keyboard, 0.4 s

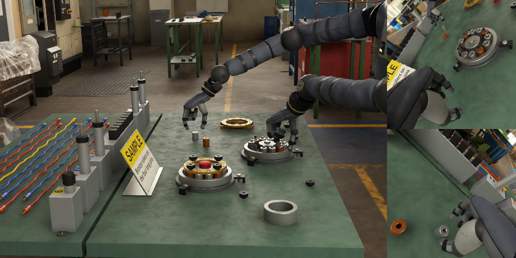R -10 527 1940, 1 100 0, -100 1 -5, 26, tips 15 18 124, 15 75 126, 6 44 74, -10 40 66, -21 39 60. L 263 479 1516, 0 100 0, 64 0 -77, 18, tips 15 -24 124, 15 -70 126, 6 -43 74, -10 -40 66, -22 -40 59. Base. Camera 1435, -1 27 96, 100 3 0

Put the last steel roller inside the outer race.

R> f2 x1
